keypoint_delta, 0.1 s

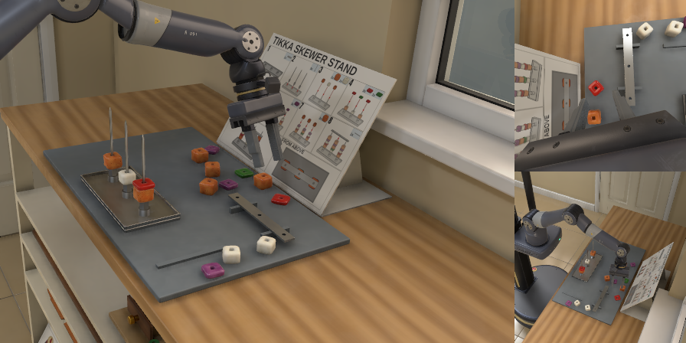R 50 484 1124, 29 91 -28, -69 -1 -73, 46. Base. Camera 585, 2 42 91, 100 -6 0

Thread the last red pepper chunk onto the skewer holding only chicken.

R507508491502499520518500507 B500500500
